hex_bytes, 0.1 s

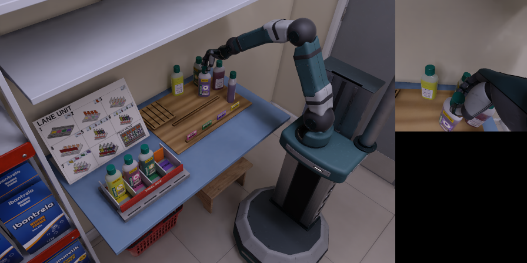R 45 969 1357, -39 92 -10, -25 0 97, 25, tips 15 25 124, 21 66 125, 4 65 125. Base. Camera 2022, 1 72 69, 100 -1 0

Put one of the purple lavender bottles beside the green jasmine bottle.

88974E7D08248057B0E588008237EF8077F27F28097F17F2800800800
